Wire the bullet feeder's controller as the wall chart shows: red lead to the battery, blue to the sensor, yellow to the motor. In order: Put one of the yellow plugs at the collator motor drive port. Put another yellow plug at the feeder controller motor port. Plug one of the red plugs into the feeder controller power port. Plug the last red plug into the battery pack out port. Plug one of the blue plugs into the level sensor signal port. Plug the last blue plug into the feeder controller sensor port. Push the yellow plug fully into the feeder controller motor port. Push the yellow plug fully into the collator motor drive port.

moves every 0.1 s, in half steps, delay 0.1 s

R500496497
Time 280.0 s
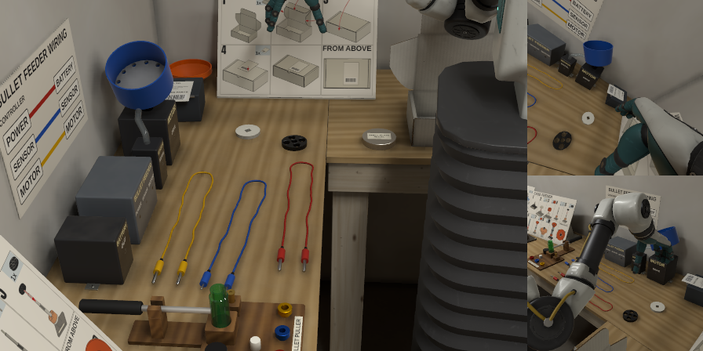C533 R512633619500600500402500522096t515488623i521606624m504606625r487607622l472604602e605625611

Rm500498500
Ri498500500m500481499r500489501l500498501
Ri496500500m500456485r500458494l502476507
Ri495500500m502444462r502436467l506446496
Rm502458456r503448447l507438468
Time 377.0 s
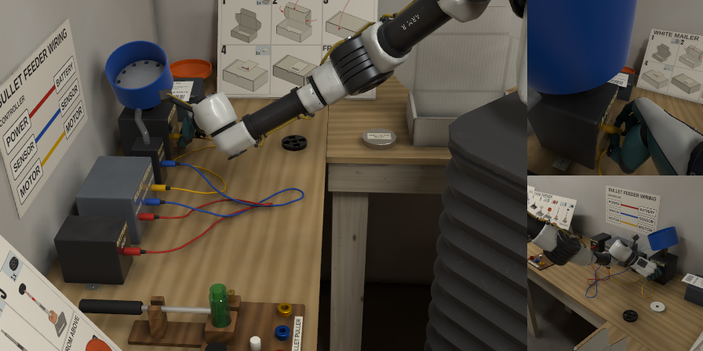C533 R444691597452585520510482598001t516535605i519557608m507545563r490542557l478541551e540628551

R479494490
R484494493
R491494497
R500494500
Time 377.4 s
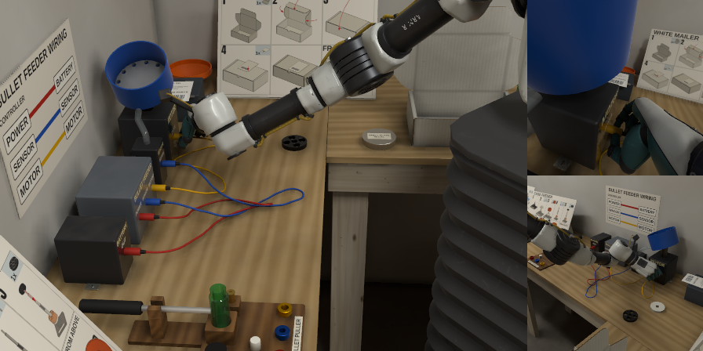C533 R444691597452585520510482598000t516535605i519557608m507545563r490542557l478541551e539628550

R507494498
hold
R503496497
hold
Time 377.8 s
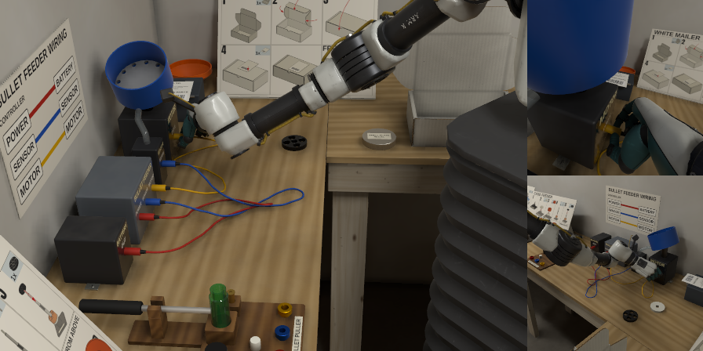C533 R445691597451585520509483598001t517535605i519557608m507545563r490542557l478541551e542627553

hold
R503494497t501512494i502486492
R503492497t500502499i500497499
Rt500498500i500501500
R504488499t500496499i499503499
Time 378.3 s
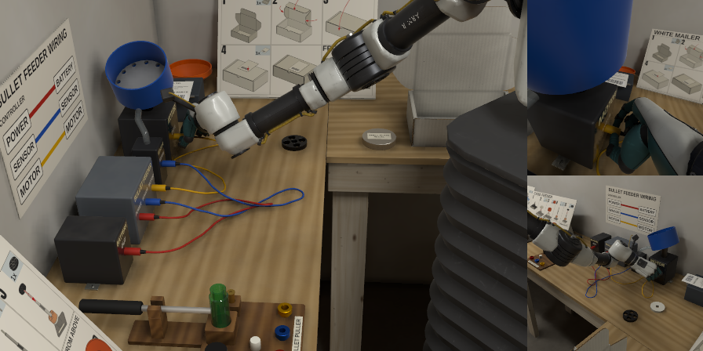C533 R445690597451585520509483598001t518534606i520557609m507545563r490542557l478541551e542627554

R514470497500504500500t500493500i499509499m500500502r500499501l500499501
R527452493500510500500t499488501i498513498m500499506r500499504l500499504
R542444477500516500500t499492501i498510499m500498507l500499503
R555444458500518500500t499497500i499504499m500499507r500499507l501499506
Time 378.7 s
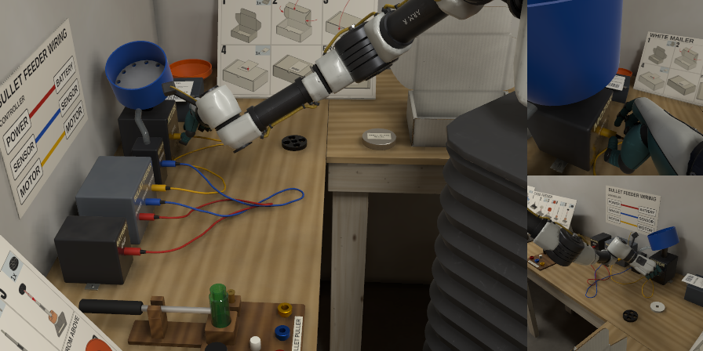C533 R448686596452585521512483598013t517527606i518566608m507544565r490541558l478541553e545623560

R566450438500520500500t500502500m500500505
R571460427500520500500t500502500i500499500m500501504r500499505l501499504
R567470428500518500500r500500502
R559474437500516497500
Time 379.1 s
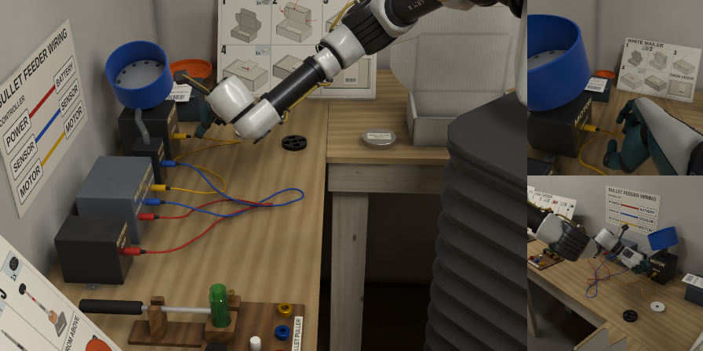C533 R460676586454585527525483595018t517524607i517570607m507543573r490540565l479539558e548614570

R545478448500512497500
R533482460500510500500
R520490477500506500500
R508494491
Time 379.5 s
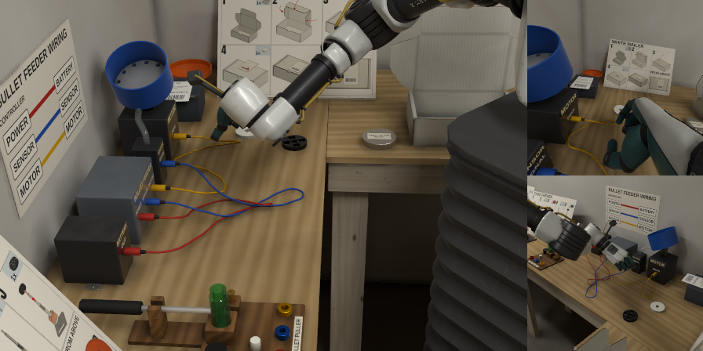C533 R470672575457585531533482593017t517524607i517570608m507544574r490540566l479539559e550613571

hold
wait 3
R500496497
R499496496
hold
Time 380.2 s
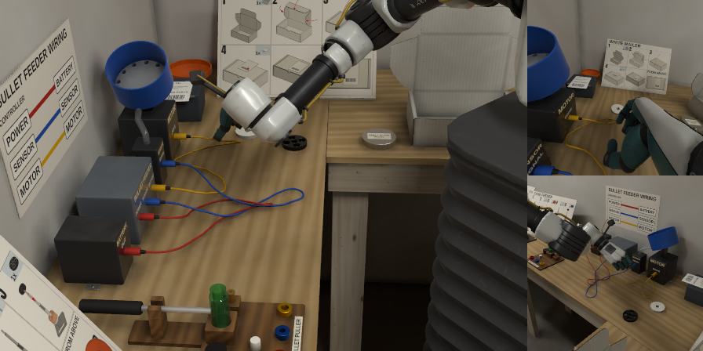C533 R471672575458585532534482592017t517524607i517570608m507544574r490540566l479539559e550613571

hold
hold
hold
hold
